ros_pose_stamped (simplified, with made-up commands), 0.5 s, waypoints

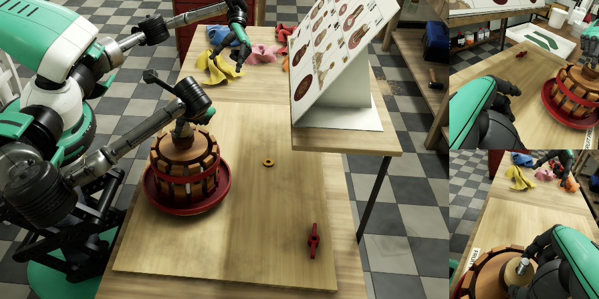R 467 -98 237, -37 10 -93, 26 96 0, 21, tips 16 22 124, 16 70 125, 6 45 63, -10 42 56, -22 41 52. L 538 233 240, -49 -59 -64, -77 64 1, 72, tips 15 12 123, 15 -106 124, 6 -44 74, -10 -40 66, -21 -39 60. Base. Camera 658 -841 826, -9 75 -66, 99 11 -1
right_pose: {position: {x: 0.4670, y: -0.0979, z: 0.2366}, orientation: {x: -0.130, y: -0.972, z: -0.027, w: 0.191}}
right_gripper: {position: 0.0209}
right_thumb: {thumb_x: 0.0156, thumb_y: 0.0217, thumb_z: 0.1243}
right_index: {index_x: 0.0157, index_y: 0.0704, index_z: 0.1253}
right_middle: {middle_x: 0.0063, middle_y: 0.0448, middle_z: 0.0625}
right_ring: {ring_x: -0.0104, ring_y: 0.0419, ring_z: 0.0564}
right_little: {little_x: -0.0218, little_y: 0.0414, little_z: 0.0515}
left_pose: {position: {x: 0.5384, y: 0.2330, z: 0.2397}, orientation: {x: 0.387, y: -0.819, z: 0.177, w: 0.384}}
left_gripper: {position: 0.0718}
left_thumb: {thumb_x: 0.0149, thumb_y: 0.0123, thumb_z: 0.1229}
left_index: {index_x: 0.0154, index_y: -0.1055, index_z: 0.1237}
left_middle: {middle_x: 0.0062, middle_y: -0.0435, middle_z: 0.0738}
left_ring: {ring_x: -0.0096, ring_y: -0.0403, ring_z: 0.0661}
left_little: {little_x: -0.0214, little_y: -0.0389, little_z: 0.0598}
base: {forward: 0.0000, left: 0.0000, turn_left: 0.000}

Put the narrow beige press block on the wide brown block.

right_pose: {position: {x: 0.4681, y: -0.0984, z: 0.2374}, orientation: {x: -0.130, y: -0.972, z: -0.026, w: 0.192}}
right_gripper: {position: 0.0235}
right_thumb: {thumb_x: 0.0155, thumb_y: 0.0192, thumb_z: 0.1244}
right_index: {index_x: 0.0156, index_y: 0.0716, index_z: 0.1253}
right_middle: {middle_x: 0.0063, middle_y: 0.0443, middle_z: 0.0628}
right_ring: {ring_x: -0.0101, ring_y: 0.0418, ring_z: 0.0565}
right_little: {little_x: -0.0213, little_y: 0.0411, little_z: 0.0520}
left_pose: {position: {x: 0.5665, y: 0.1972, z: 0.2184}, orientation: {x: 0.392, y: -0.848, z: 0.151, w: 0.323}}
left_gripper: {position: 0.0434}
left_thumb: {thumb_x: 0.0150, thumb_y: -0.0071, thumb_z: 0.1185}
left_index: {index_x: 0.0154, index_y: -0.0840, index_z: 0.1165}
left_middle: {middle_x: 0.0063, middle_y: -0.0437, middle_z: 0.0737}
left_ring: {ring_x: -0.0097, ring_y: -0.0404, ring_z: 0.0661}
left_little: {little_x: -0.0209, little_y: -0.0392, little_z: 0.0591}
